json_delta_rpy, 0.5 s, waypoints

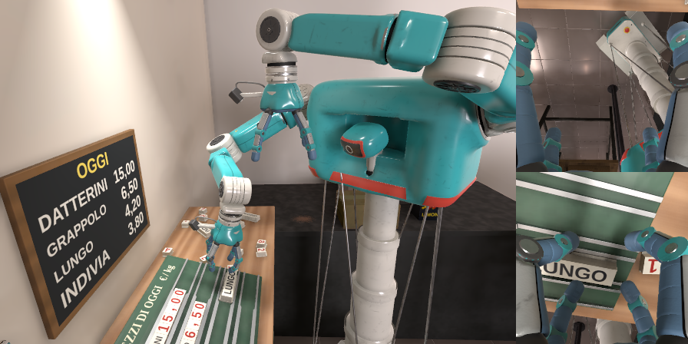R 461 -216 94, 17 -16 -97, -97 -21 -13, 57, tips 0 -35 123, 35 0 123, 0 35 123, -34 0 123. L 418 -25 431, 0 0 -100, 0 -100 0, 126, tips 0 73 123, 73 0 123, 0 -73 123, -73 0 123. Base. Camera 846 372 573, -64 -71 -31, -73 68 -4

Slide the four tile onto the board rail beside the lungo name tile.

{"right": {"position": {"x": 1.4, "y": -105.5, "z": 5.6}, "rotation": {"roll": 1.5, "pitch": 10.2, "yaw": 47.9}, "thumb": {"thumb_x": 0.0, "thumb_y": 0.0, "thumb_z": 0.1}, "index": {"index_x": -0.1, "index_y": 0.0, "index_z": 0.1}, "middle": {"middle_x": 0.0, "middle_y": -0.7, "middle_z": 0.2}, "ring": {"ring_x": 0.1, "ring_y": 0.0, "ring_z": 0.1}}, "left": {"position": {"x": 0.0, "y": 0.1, "z": 0.0}, "rotation": {"roll": 0.0, "pitch": -0.1, "yaw": 0.0}}}
